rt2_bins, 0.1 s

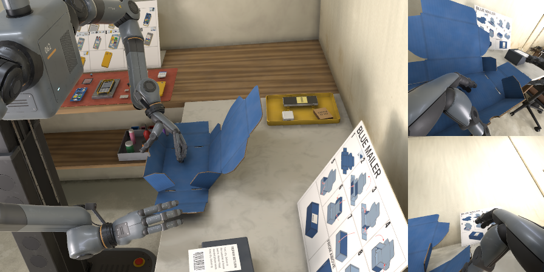R 401 -250 870, 74 61 -27, 61 -46 65, 96, tips 17 -15 121, 29 106 123, 6 107 125, -18 107 121. L 344 39 850, -23 -69 -68, -97 15 18, 96, tips 17 17 120, 29 -106 123, 6 -107 124, -18 -106 122. Base. Camera 660 -1117 1686, -13 82 -55, 99 9 -10

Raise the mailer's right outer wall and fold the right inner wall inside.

0 131 130 131 137 133 135 0 128 128 128 128 128 128 128 128 128 128 128 128 127 130 128 127 127 123 0 128 128 128 128 128 128 128 128 128 128 128 128 128 128 128
